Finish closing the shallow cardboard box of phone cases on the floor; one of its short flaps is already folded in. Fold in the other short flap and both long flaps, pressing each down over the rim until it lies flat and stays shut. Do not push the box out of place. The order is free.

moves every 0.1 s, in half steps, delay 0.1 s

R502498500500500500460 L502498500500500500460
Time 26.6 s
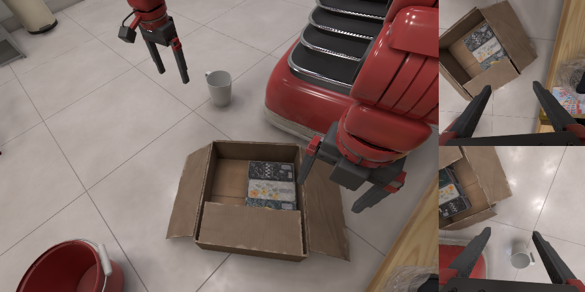C555 R458593374500600500418500558080e486522413 L535592285500600500581500442080e564519325

R506500475498500502460 L500500500498500500460
R515502436491500505460 L494504499498498500460
R524506397486500508500 L490508500496498499460
R530508373484498509460 L488510500494498497460
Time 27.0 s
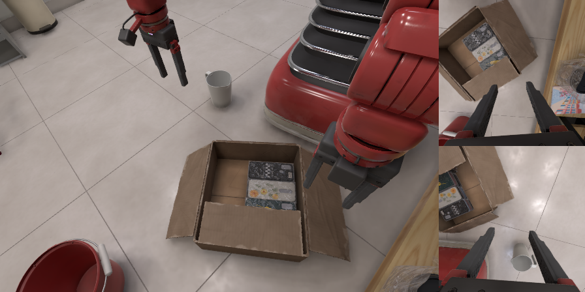C555 R459594366499600497419501558052e487523409 L535593284501600499582499442040e563519325

R533508366482498511460 L488510500494498499460
R533506364482498511463 L488510500494498499500
R533508364482500511500 L486510498494496499500
R531506363482500511500 L486512500
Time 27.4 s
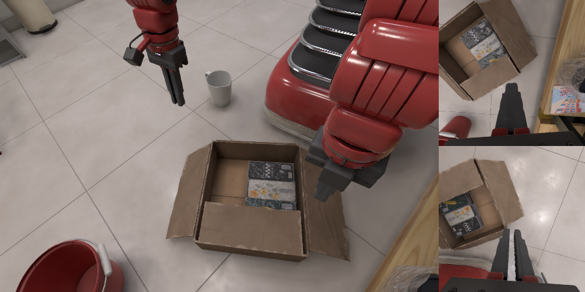C555 R464596344493599488418501557000e492527397 L533595284502600496582496443000e562520325

R533508364482500511500 L484512499494498497500
R533506366482500511500 L486512500494498497500
R534508362482500511500 L486512500494498499500
R531508363482500511500 L488512500494496499500
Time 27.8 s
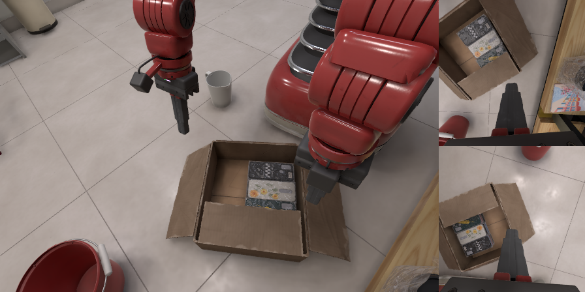C555 R469597322488597478418502557000e498529382 L530597284504600493583493445000e561520324

R533508364482500511500 L488512500494496499500
R531506363482498513500 L486510500494498499500
R531508367482500513500 L486510500494498499500
R531506367482500513500 L486508498494498499500
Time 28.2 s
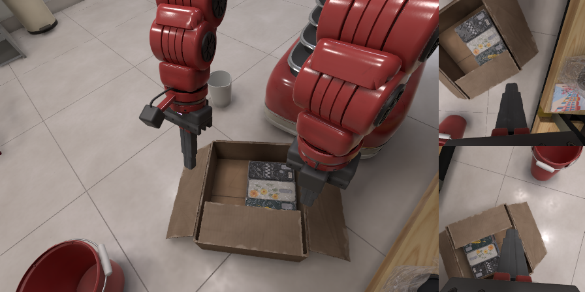C555 R474599300483594469417503556000e507530366 L528600284505599490584491446000e560521324

R526504395484500509500 L490506498494498499500
R517500434
hold
R501496494497500504500
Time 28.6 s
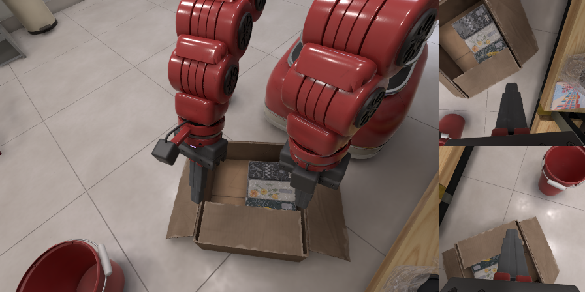C555 R477600286479591463417504556000e514528355 L526601284505599488584489447000e559521324

hold
L502498500
hold
hold
hold
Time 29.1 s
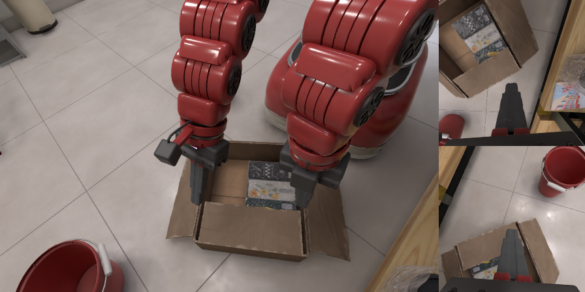C555 R477600286478590463417503556000e514528356 L526601284505599488584489447000e559521324

L502496500
R500496502
hold
hold
L500496502
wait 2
L502498500
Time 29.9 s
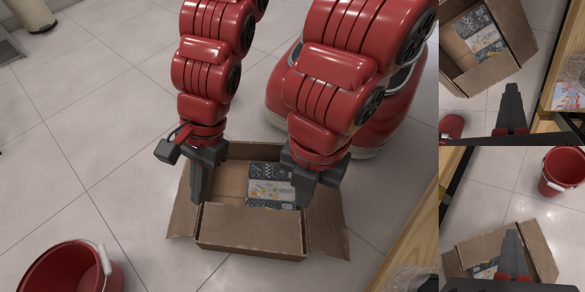C555 R477600286478590463417503556000e514528356 L526601284505599488584489447000e559521324

R500504500e501502494 L502504500e499504492
R502514500e501514494 L502516500e500514490
R502530500e501528494 L500530500e500528490
R502546502e503540494 L500546500e500540490
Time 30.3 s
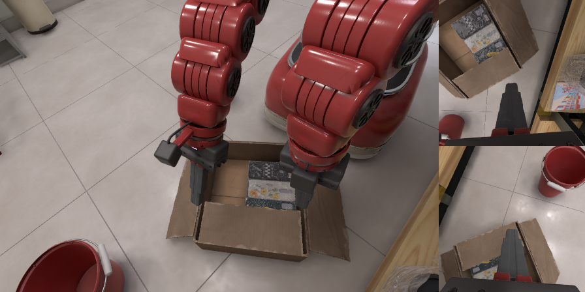C555 R477602286478590463417503556000e514530356 L527603284505599488584489447000e559523324

R500552502e503542492 L500552502e499546492
R500548500e503542494 L500548502500500500500e499546494
R500540498e501542496 L500542502e499544496
R500538498e501542496 L500540502e501542496
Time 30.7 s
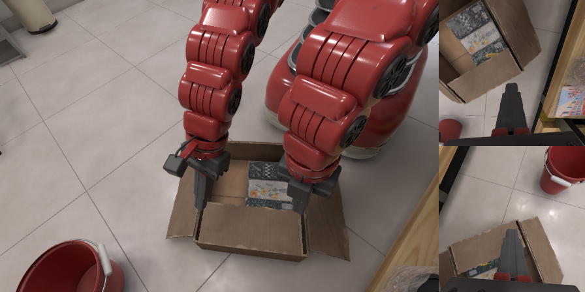C555 R477611287478590463417503556000e515537355 L527611284505599488584489447000e559530323

R500538500e500542498 L500540502e501544496
R500544500e501546496 L500546502e501548496
R500546500e500550498 L500546500e499550496
R500546500e500550498 L502546500e499550496
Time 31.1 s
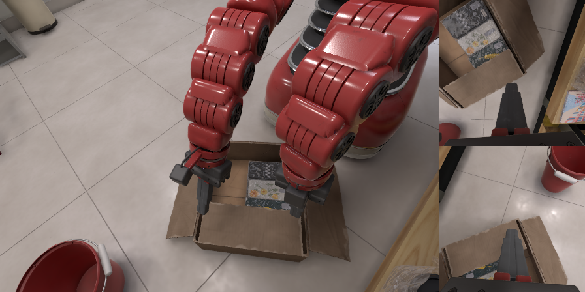C555 R477618286478590463417503556000e515545355 L526619284505599488584489447000e559538323

R500548500e500550498 L502548500e501552496
R502550502e501552496 L502552500e501554496
R502554500e501554496 L502554500e499556496
R502546500e500550498 L500546500e498550498
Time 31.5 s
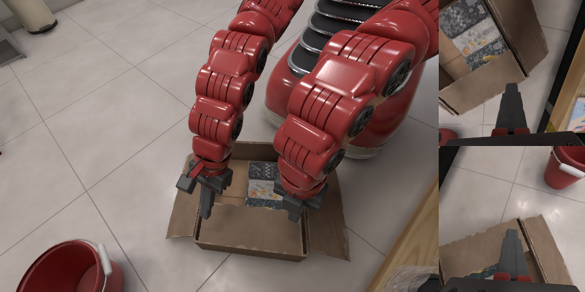C555 R477627287478590463417503556000e515553355 L527627284505599488584489447000e560546323

R500542500e498546498 L500542500e501548496
R500546500e501548496 L500546502e499550496
R500550502e501552496 L500550502e501552496
R500554500e501556496 L500554500e498556498
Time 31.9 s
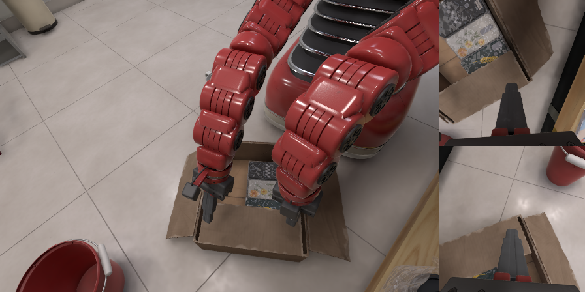C555 R477635286478590463417503556000e515561355 L526635284505599488584489447000e559554323

R500550500e498554498 L500550500e499554496
R500544500e498550498 L502546500e498550498
R500534500e498542500 L502534500e500542500
R500520502e498532502 L502520500e500532502
